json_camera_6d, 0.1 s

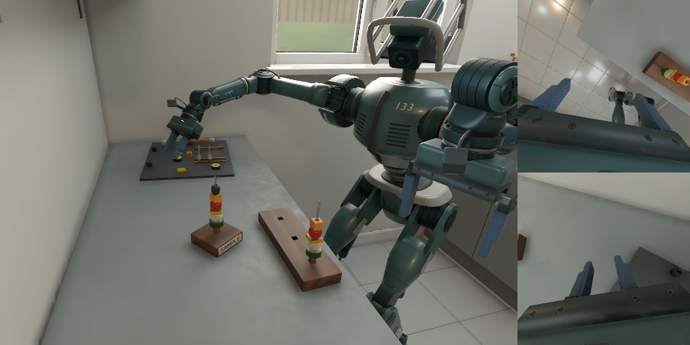R -283 -64 1065, -43 87 -24, -82 -26 51, 37. L 277 81 498, -3 91 42, -59 -36 72, 110. Base. Camera 508, 3 -91 -42
{"right": {"position": [-0.283, -0.064, 1.065], "rotation": [-0.381, -0.414, -0.827, -0.821, -0.260, 0.508], "gripper": 0.037}, "left": {"position": [0.277, 0.081, 0.498], "rotation": [-0.804, 0.229, -0.549, -0.594, -0.355, 0.722], "gripper": 0.110}, "base": [0.000, 0.000, 0.000]}

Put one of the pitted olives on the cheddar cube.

{"right": {"position": [-0.330, -0.075, 1.113], "rotation": [-0.448, -0.438, -0.780, -0.746, -0.298, 0.596], "gripper": 0.037}, "left": {"position": [0.277, 0.081, 0.497], "rotation": [-0.804, 0.229, -0.549, -0.594, -0.355, 0.722], "gripper": 0.110}, "base": [0.000, 0.000, 0.000]}
